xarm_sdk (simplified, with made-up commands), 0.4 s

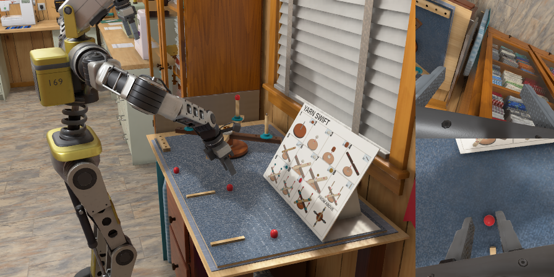R 411 -393 89, 43 0 -90, -1 -100 0, 32. L 324 340 437, 26 0 -97, 0 100 0, 110. Base. Camera -227 -1614 778, 38 84 -39, 90 -43 -2
right.set_servo_cartesian([411.3, -393.0, 88.8, -179.8, -25.4, -0.6])
right.set_gripper_position(251)
left.set_servo_cartesian([323.8, 339.5, 437.5, -179.9, 14.9, -179.9])
left.set_gripper_position(850)
base.move(0.0, 0.0, 0.0)

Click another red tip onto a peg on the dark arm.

right.set_servo_cartesian([409.5, -396.8, 67.4, -179.8, -25.2, -0.9])
left.set_servo_cartesian([324.0, 339.7, 437.2, -180.0, 14.9, -179.9])
